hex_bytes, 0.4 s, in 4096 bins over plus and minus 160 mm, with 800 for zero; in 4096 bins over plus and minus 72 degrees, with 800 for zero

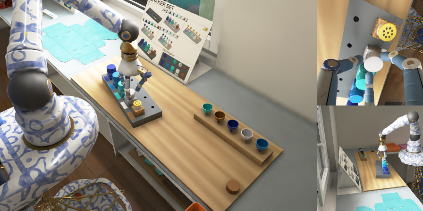R -124 686 809, -5 100 -3, -94 -6 -33, 42, tips 0 -24 145, 30 15 147, -27 13 146. Base. Camera 798, -2 69 72, 100 2 0

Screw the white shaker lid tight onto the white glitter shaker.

7CC8337D88158482D8A6E8007E58047DB7F880180980780D800800800
